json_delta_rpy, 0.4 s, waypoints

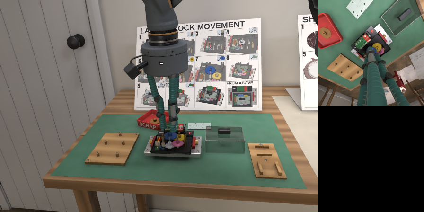R 458 -346 873, 1 -2 -100, -100 -1 -1, 20. Base. Camera 354 198 1168, 21 -89 -41, -98 -19 -9

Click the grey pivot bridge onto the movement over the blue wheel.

{"arm": {"position": {"x": -35.3, "y": -66.6, "z": 5.6}, "rotation": {"roll": -10.1, "pitch": -5.8, "yaw": 0.6}}, "base": {"forward": 0.8, "left": 0.0, "turn_left": 0.0}}
